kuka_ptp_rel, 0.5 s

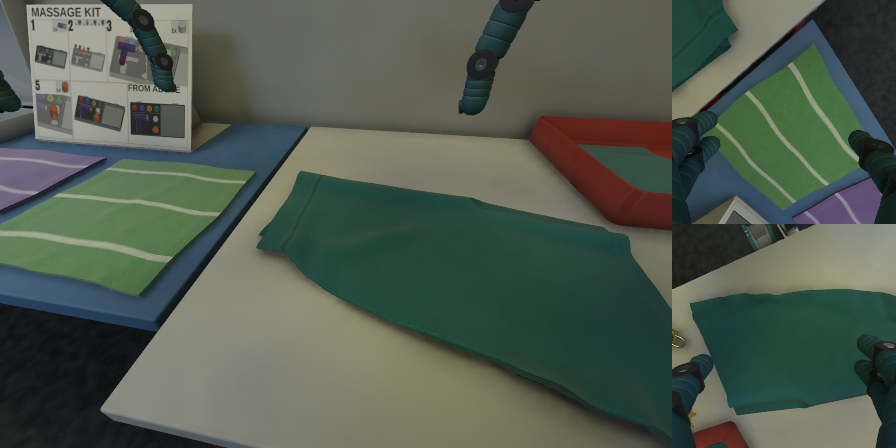R joints 78 59 -53 118 98 -101 15, 364 -155 1015, -8 3 -100, 48 88 -1, 119, tips 0 -69 146, 12 68 147, -12 68 147. L joints 75 58 -50 94 86 -102 -2, 488 238 1000, -1 -1 -100, -62 78 0, 109, tips 0 63 146, 12 -62 146, -12 -62 147. Torso joints 486. Base. Head 0 38. Camera 195 0 1055, 79 0 -62, 0 -100 0

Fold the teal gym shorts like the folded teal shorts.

R: PTP_REL {A1 7.57, A2 -7.26, A3 -5.24, A4 -10.42, A5 3.20, A6 -0.25, A7 -15.61}
R: GRIP(118.9)
L: PTP_REL {A1 -0.65, A2 8.76, A3 0.59, A4 4.46, A5 4.95, A6 0.23, A7 -10.88}
L: GRIP(105.0)
L: SET_thumb({thumb_x 0.0, thumb_y -1.9, thumb_z 0.1})
L: SET_index({index_x 0.0, index_y 2.2, index_z 0.2})
L: SET_middle({middle_x 0.0, middle_y 1.7, middle_z -0.1})
